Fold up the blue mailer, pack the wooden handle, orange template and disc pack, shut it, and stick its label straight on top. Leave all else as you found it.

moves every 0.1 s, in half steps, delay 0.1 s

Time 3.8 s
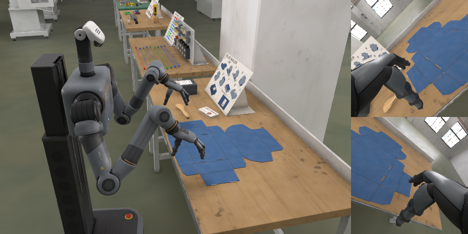C528 R507692535499600499600501504096t517487622i529606624m506607625r482607621e426706509 L497685648500600500400500496096t517513622i529394623m506393625r482393621e421708658

hold
R500494500 L500496500
R500484500e500484500 L500484500e500484500
R500468500e498466500 L500468500e498466500
R498454500e500456500 L500454500e502456500
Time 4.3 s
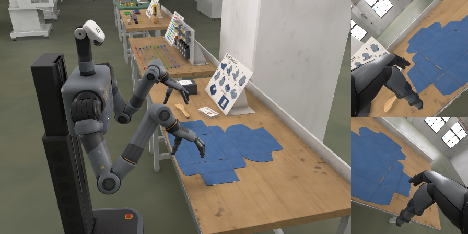C528 R507689535499600499600501504096t517487622i529606624m506607625r482607621e427705509 L497682648499600500400499496096t517513622i529394623m506393625r482393621e422707658

R498446500e510456502 L498446500e510454500
R500450500e508456502 L500448500e510456500
R502460500e500458500 L500458500e500458500
R500462500e498458498 L500462500e496460500
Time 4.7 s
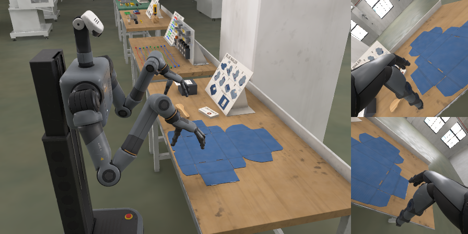C528 R507678535499600500600501504096t517487622i529606624m506607625r482607621e428695509 L497671648500600500400500496096t517513622i529394623m506393625r482393621e424697658

R498458500e500458500 L500460500e498460500
R498458500e500460500 L500460500e500460500
R500464500e496460500 L500464500e496462500
R502476500e488464498 L500474500e486466500
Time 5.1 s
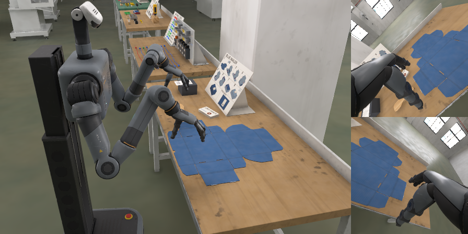C528 R507669535499600499600501504096t517487622i529606624m506607625r482607621e428686509 L497663648500600500400500496096t517513622i529394623m506393625r482393621e423688658

hold
hold
hold
hold
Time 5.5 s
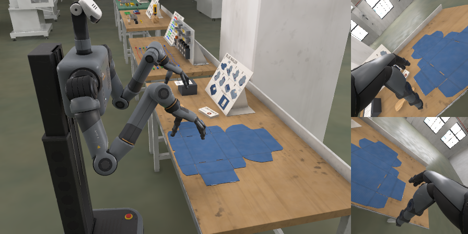C528 R507667535499600499600501504096t517487622i529606623m506607625r482607621e426682508 L497661648500600500400500496096t517513622i529394623m506393625r482393621e421683658

R500498500
B500500499
B500500493
B500500483
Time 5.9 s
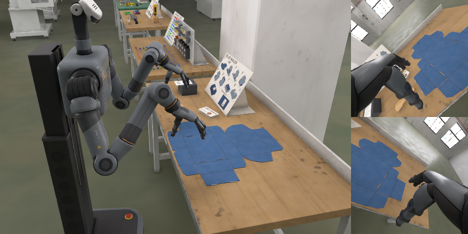C528 R507667535499600499600501504096t517487622i529606623m506607625r482607621e426682508 L497661648500600500400500496096t517513622i529394623m506393625r482393621e422683658

B500500470
B500500459
R498500496 L500500496 B500500449
B500500441
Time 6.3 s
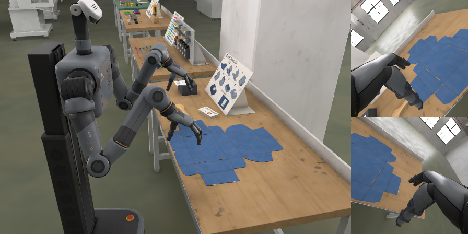C528 R502667524499600499600501494096t517487622i529606623m506607625r482607621e420682506 L503661637500600500400500506096t517513622i529394623m506393625r482393621e427683655

B500500434
B500500429
L500498498 B500500424
R498500498 L500498498 B500500422
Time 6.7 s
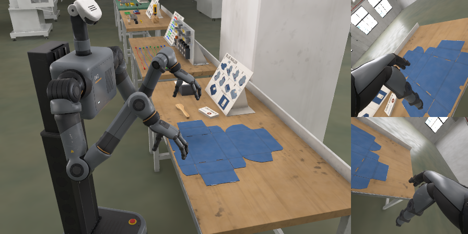C528 R487667502499600500597501474096t517487622i529606623m506607625r482607621e404682501 L511661612500600501403499526096t517513622i529394623m506393625r482393621e440683646

B500500421
B500500422
B500500425
B500500430
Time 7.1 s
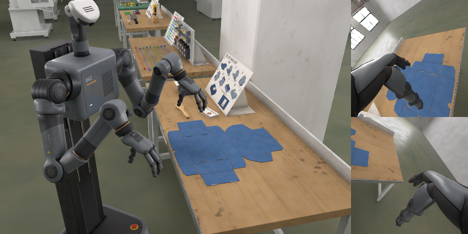C528 R464667480499600500588501452096t517487622i529606623m506607625r482607621e383682499 L513660582500600501412499548096t517513622i529394623m506393625r482393621e453683632

B500500435
B500500443
B500500453
R502498502 L500500502 B500500463
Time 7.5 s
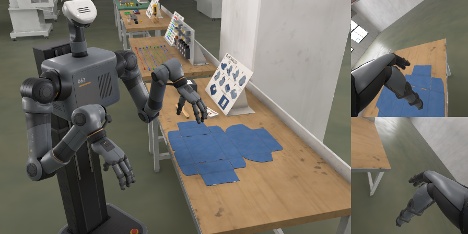C528 R443667468499600500577501437096t517487622i529606623m506607625r482607621e366682502 L511660558500600501423499563096t517513622i529394623m506393625r482393621e461683618

B500500474
L502500504 B500500485
R504500502 L502500504 B503500495
B514500500
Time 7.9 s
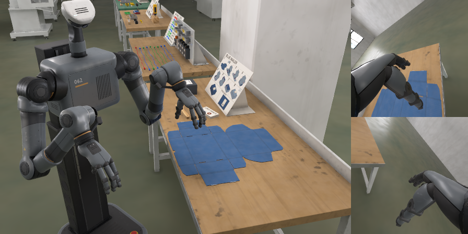C528 R435667464499600500573501431096t517487622i529606623m506607625r482607621e359682504 L509660550500600501427499569096t517513622i529394623m506393625r482393621e463683612

B529500502
B542500501
B548500500
B546500500
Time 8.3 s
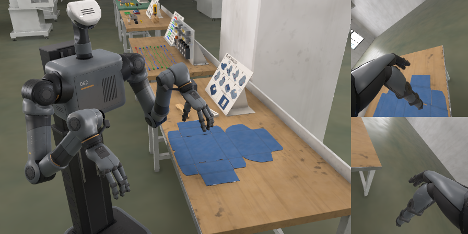C528 R445667455499600500573501432096t517487622i529606623m506607625r482607621e368682496 L518660541500600500427500568096t517513622i529394623m506393625r482393621e471683604

B535500500
B518500500
B505500503
B499500510
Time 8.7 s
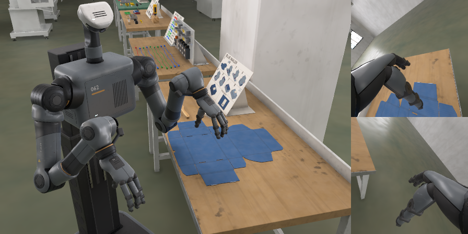C528 R455668446499600501573501432096t517487622i529606623m506607625r482607621e379682485 L529661532499600501427499568096t517513622i529394623m506393625r482393621e482683594

B499500521
L504502500 B500500532
B500500541
R504500500 B500500549
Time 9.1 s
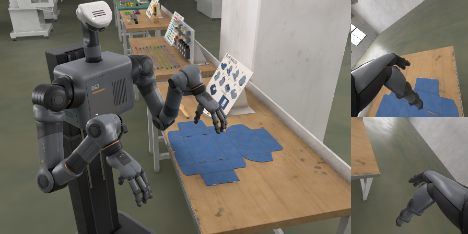C528 R463667450499600500578501437096t517487622i529606623m506607625r482607621e383682484 L530661541500600501422499563096t517513622i529394623m506393625r482393621e481683598

R500498504 B500500556
B500500563
L500500502 B500500569
R502500500 B500500574
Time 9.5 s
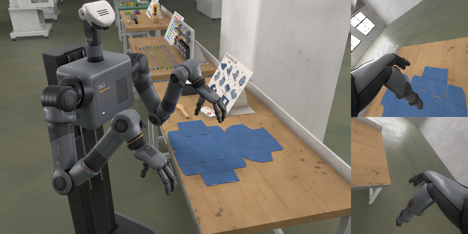C528 R482667462499600500587501451096t517487622i529606623m506607625r482607621e397682482 L532660564500600501413500549096t517513622i529394623m506393625r482393621e475683610

B500500578
B500500580
L498498502 B500500582
B500500582
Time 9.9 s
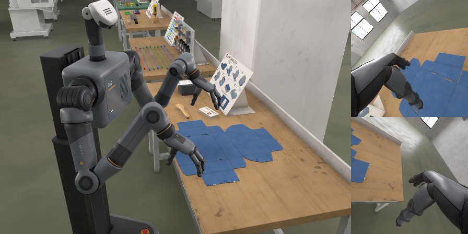C528 R505667483499600500596501473096t517487622i529606623m506607625r482607621e417682482 L530661593500600501404499527096t517513622i529394623m506393625r482393621e463683625

B500500581
B500500578
B500500574
B500500569
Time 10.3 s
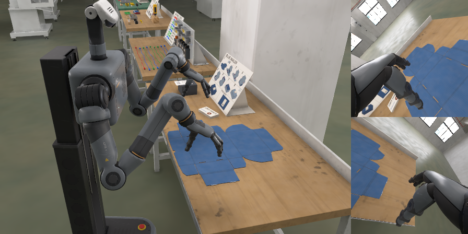C528 R522667509499600500600501497096t517487622i529606623m506607625r482607621e437682487 L520660622499600500400499503096t517513622i529394623m506393625r482393621e448683637

B500500563
L500500498 B500500556
B500500548
B500500539
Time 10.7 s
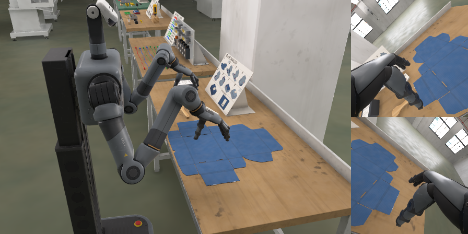C528 R531667532499600499599501515096t517487622i529606623m506607625r482607621e452682495 L508660642499600500401500485096t517513622i529394623m506393625r482393621e433683644

R500500498 L500500498 B500500530
B500500520
R500500496 B500500510
L502500498
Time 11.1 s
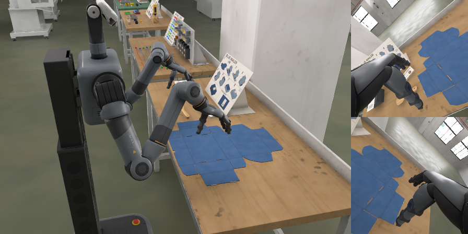C528 R534667542499600499597501523096t517487622i529606623m506607625r482607621e459682500 L502661650499600500403500477096t517513622i529394623m506393625r482393621e426683646

hold
hold
R498500500
hold
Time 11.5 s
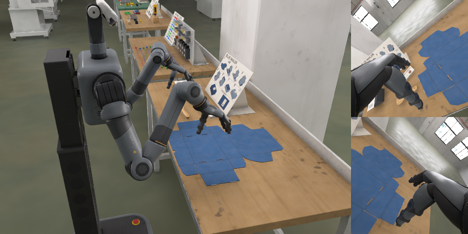C528 R534667542499600499597501524096t517487622i529606623m506607625r482607621e459682500 L502661650499600500403499476096t517513622i529394623m506393625r482393621e426683646

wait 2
Lm500501500
Lm500515500r501508501
Lm500547486r503537497
Li500501500m500555466r505562472
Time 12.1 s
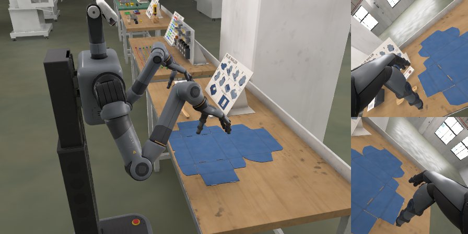C528 R533667542499600499597501523096t517487622i529606623m506607625r482607621e459682500 L502661650499600500403500477096t517513622i529394623m506397625r482395621e426683646

Lm500543454r504556453
Lm500519464r502529451
hold
Lr500499490
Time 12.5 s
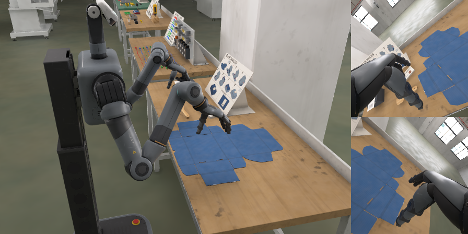C528 R533667542499600499597501523096t517487622i529606623m506607625r482607621e459682500 L502661650499600500403500477072t517513622i529395624m506454581r487460579e426683646

Lr500499497
Rm500499500
Rm500485500r501492501
Rm500453486r503463497
Ri500499500m500445466r505438472
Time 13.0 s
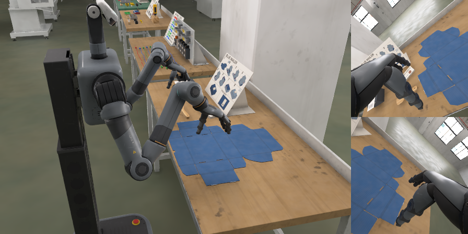C528 R533667542499600499597501523096t517487622i529606623m506603625r482605621e459682500 L502661650499600500403500477071t517513622i529395624m506456575r487459567e426683646

Rm500457454r504446451
Rm500481464r502471455
Rr500493475
Rm500498494
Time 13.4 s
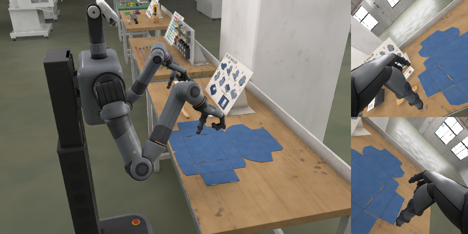C528 R533667542499600499597501523072t517487622i529605624m506546581r487541578e459682500 L502661650499600500403500477071t517513622i529395624m506456575r487459567e426683646

Rr500500494
R504512512500496500500 L498514498500508500500t500495502i499510502
R511534534500490500500 L496538494500522498500t500489502i498516500
R515548552500486500500 L494556490498532496500t500489501i499515498
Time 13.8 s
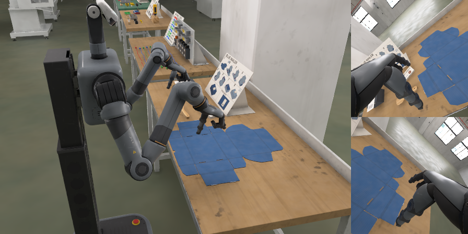C528 R534668543499600499597501525071t517487622i529605624m506544575r487540568e459682500 L502662650499600500402499479069t517512622i529397624m506456575r487459567e424684646

R515552556500486498500 L494560490498534496500t500489500i499512492
R515552554502486498500 L494560490498534496500t500491496i499511486
R517552554502484498500 L494560490498536496500t500488489i499510487
R517554554502484498500 L494562490498536496500t500488485i500503493
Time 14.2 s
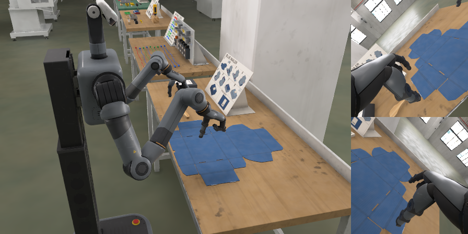C528 R537679554500600499594500535071t517487622i529605624m506544575r487540567e458683501 L500674648502600499400502504044t517498623i527418617m506456575r487459567e410686643

R517552554502486498500 L494560490498534496500t500490491i500501500
R517552556502486498500 L494560490498534496500t500491501i499509497m500500497r500500498
R517552556502484498500 L494560490498534496500t500499497i500501499m500500499r500500499
R517554556502484498500 L494562490498536496500t500497498i500503499m500500499
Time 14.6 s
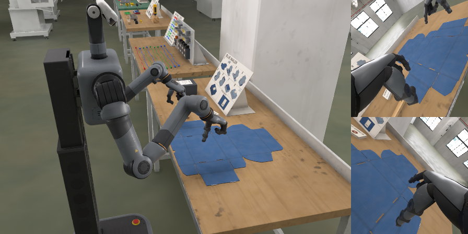C528 R541691566501600500589499545071t517487622i529605624m506544575r487540567e458683504 L499688646504600497405505530027t517484612i527424610m506456575r487459567e400685642

R517552554500484498500 L494562492498536496500t500502495i500495501m500500501e480496504
R517552554502484498500 L496560492498534496500m500500501
R517554554502486500500 L496560490498534496500
R515556548502488500500 L494562490500534496500
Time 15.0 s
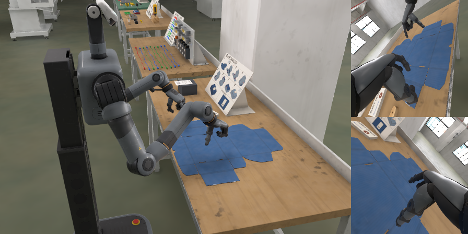C528 R544702578501600501583499556071t517487622i529605624m506544575r487540567e461683507 L498701644506600495416508554027t517483608i527424609m506456574r487459566e395684644

R513558538502488498500 L494562492500534496500
R509556526502492498500 L494562492498530498500
R504554516 L496564494498522498500e504500502
R502548506 L498558496500512498500
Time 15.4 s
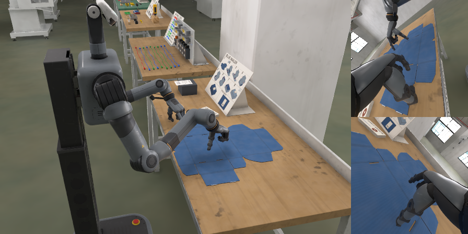C528 R547715587501600501578498562071t517487622i529605624m506544575r487540567e464682511 L497715642507600493432510573028t517484608i527423609m506456575r487459566e395683647

R500542500 L500548498500504500500
R500526500 L500530498
R498520498 L500514500
Rt501502501
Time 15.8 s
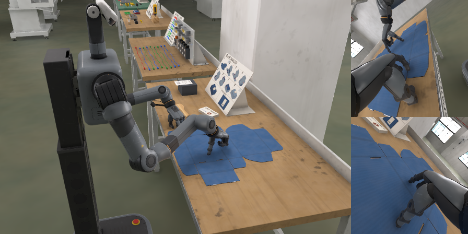C528 R547721588501600502578498562072t516485621i529605624m506544575r487540567e463683512 L497724641507599492437510577028t517484607i527423609m506456575r487459566e395683647

hold
Rt502503501
R496518494 L500510494t501502501
R492520492 L502508486
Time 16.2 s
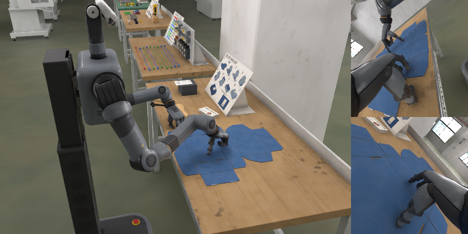C528 R547722588501600501578499562073t516485621i529605623m506544575r487540567e464683513 L497725641507600493437510577027t517483607i527423609m506456575r487459566e395683647

R490520492t503504501 L502506478
Rt503503501 L501506474
L501504474
Rt504501501i500498500 L501504476
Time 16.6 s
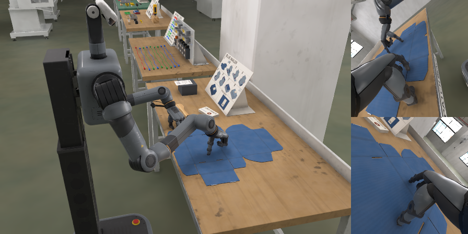C528 R547721588501600501578499563070t515488622i529606623m506544575r487540567e463683512 L497724638506600493437510577029t516485608i527423609m506456575r487459566e395684645

Ri500497501 L502502482t502500501
Ri499496501 L502502490
Rt505500500i500495502 L502500496496500498500
Ri499494502 L500496498494500496500
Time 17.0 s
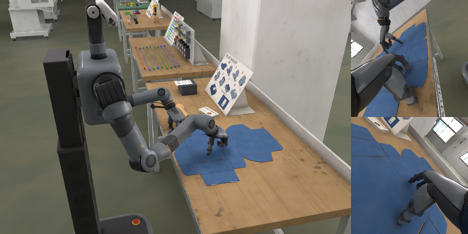C528 R547721588501600501578499563069t516488622i529604624m506544575r487540567e463683512 L497724635507600493437510577029t517485608i527423609m506456575r487459566e395684644

R496522494502500498500i499493502 L500490498492498494500
Ri499493502 L500486498490498494500
Rt505501500i499493501 L500482496490500492500t501499499
Ri499493501 L502480496490500490500t501498499
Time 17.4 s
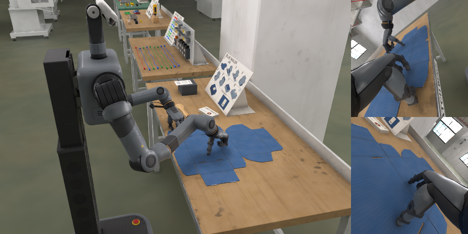C528 R547721588501600501577499563070t517487621i529602625m506544575r487540567e463683512 L497723634510599487437516576030t518486609i527423609m506456575r487459566e393684644

Ri499493501 L504478494490500492500
Rt505502500i499492502 L504478492t501498499
Rt505504501i499492502 L504476486500500502500t500497498
Rt505505501i499491502 L506474482e508504494
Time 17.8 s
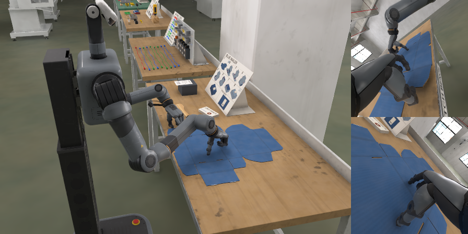C528 R547721588501600501577498563069t517486621i528600625m506544575r487540567e463683512 L497718634516597482438524575030t518486609i527423609m506456575r487459566e392684643

Ri499490502 L508474478504500504500
L509474474508500506500
L511474468510498510500
L513478462510498510500t501498499
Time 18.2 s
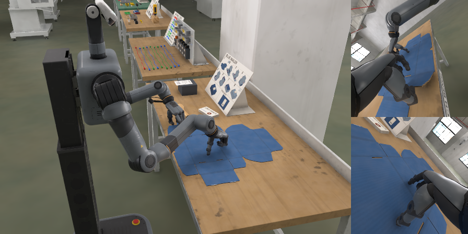C528 R546721588502600501577498563067t517487621i528598625m506544575r487540567e463683511 L497712631513598486438519576028t517484608i527423609m506456575r487459566e393684643

L513484466508500508500
L508496478504500506500
L502504502498494498500
L491512534488484490500t501500500
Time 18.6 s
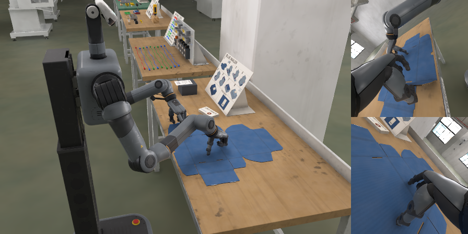C528 R546721587501600502577498563067t517487621i528598626m506544575r487540567e463683511 L499707625507599492437511577027t518483607i527423609m506456575r487459566e398685644

L483516548484474486500t500506506i500495505
L481514544486468486500t500508508i501494507e439492451
L481514530492466490500t499507506e443488451
L484514518494464492500e441482465
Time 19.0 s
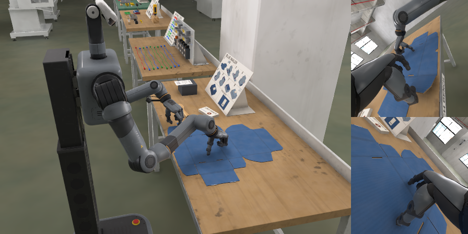C528 R546721587501600502577498564067t517487621i528597626m506544575r487540567e463683511 L496710633518597485426523563033t518487612i527418614m506456575r487459566e387684638

R498520498496502504500 L486516510496464494500e441478473
R498512500492502510500 L486518506496464494500e445478471
R500508500488502514500 L488522502496466494500e451478463
R500506498486502516500t497498500 L492526496498464494500e461480451
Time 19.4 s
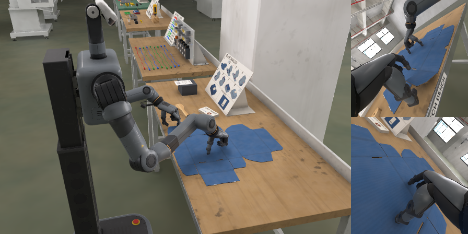C528 R547721588499600500577501563063t521491622i528597626m506544575r487540567e464682512 L492713635527596488413529541037t517490614i527417616m506456575r487459566e375679630

R500506498486502516500t496496500 L492528492498464494500e469480439
R498508498488500514500 L492530488498464496500e478480429
R498510498492500510500 L496524490500472498500e487484440
R498512496494500508500t499500500 L500512494500486498500e495492470
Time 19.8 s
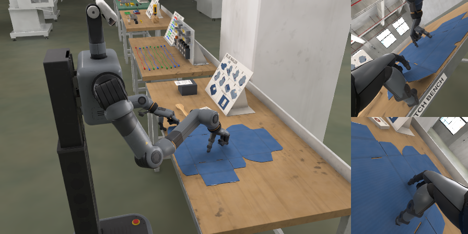C528 R547719588491599493578511562067t518487622i528597626m506544575r487540567e469681515 L490719634533594494407533516038t517490614i527417616m506456575r487459566e368675618

R496512496
hold
hold
L500500500
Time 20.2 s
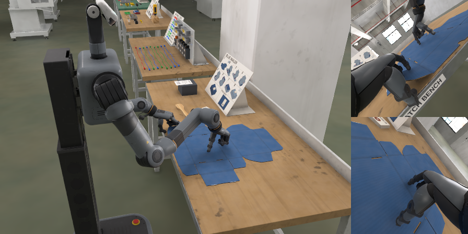C528 R547719588490599493578513562066t517487622i528597626m506544575r487540567e469680516 L489720633534594496407534510038t517490614i527417616m506456575r487459566e367674614

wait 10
Ri499493501
hold
hold
hold
hold
hold
hold
Le493500524
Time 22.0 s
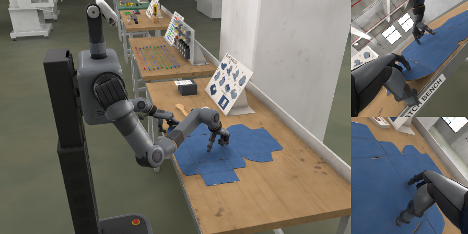C528 R547719588490599493578513562067t517487622i528597626m506544575r487540567e469680516 L489720633534594496407534510038t517490614i527417616m506456575r487459566e367674614

Le485498558
Le482494578
Le486490580
L502502498e492486576
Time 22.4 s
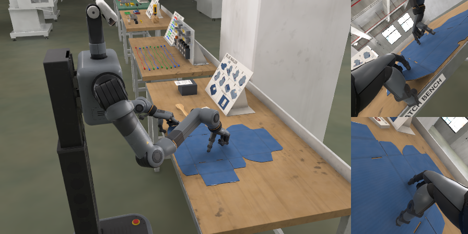C528 R547719588490599493578512562067t517487622i528597626m506544575r487540567e469680516 L489720634534594496407534510038t517490614i527417616m506456575r487459566e364673624

Le496486572
L500502498e498484570
Le503484566
Le507482562
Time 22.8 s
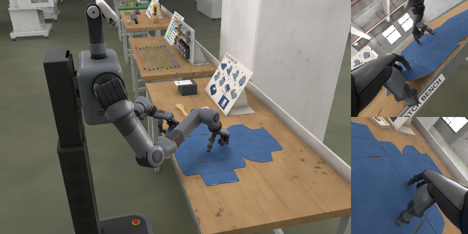C528 R547719588490599493578512562067t517487622i528597626m506544575r487540567e469680516 L489720633534594496407534510038t517490614i527417616m506456575r487459566e363670640

Le509482560
Le511482558
L504502496500496500500e511490536
L516504488500486500500e510520478
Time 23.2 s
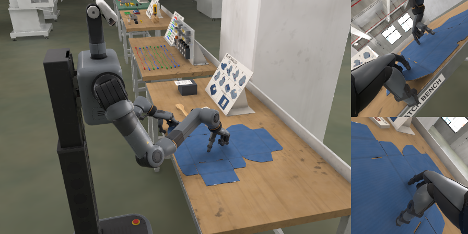C528 R547719588490599493578512562067t517487622i528597626m506544575r487540567e469680516 L490720633534594497407535510038t517490614i527417616m506456575r487459566e365667653

L525506473500476500500
L523504453500468500500
L517504438500466502500t500501501e509536350
L516502432500472506500e520524394
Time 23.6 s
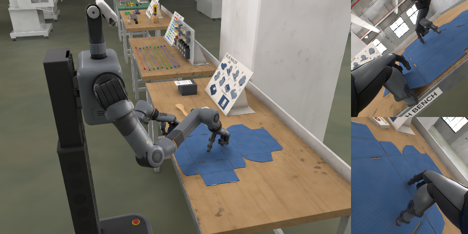C528 R547719588490599493578513562067t517487622i528597626m506544575r487540567e469680516 L494721626534594503406534492037t516489614i527417616m506456575r487459566e367674639

R496514496498498502500 L513502438498480508500t501502501e525518447
R496520494504500494500 L509502464e516510478
R494526492508500486500 Lt502501501e506502494
R492530492510500484500 L502502498t502501501
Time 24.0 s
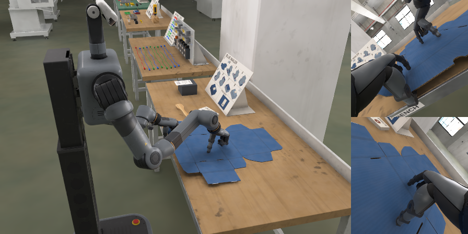C528 R547720588495600497578506562065t517487622i528594626m506544575r487540567e467681514 L496721616530595506407531481038t516491614i527417616m506456575r487459566e371678624

R494532492508500488500
R496528494502500496500
R498526494498500500500i500497501 L502504500500498500500
Ri500499501 Lt502501500
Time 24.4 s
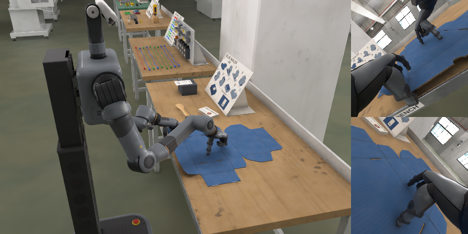C528 R546721588503600503578496563066t516486621i528592626m506544575r487540567e462683511 L495720616530595506407531481037t517490615i527417616m506456575r487459566e371677624

Rt501502501
Rt501502501i500501500 Lt502502500
Rt501502501i500503499
Ri501505499 L504502498
R496528492500498502500t501502500i501506498 L506490486492504502500t501503501
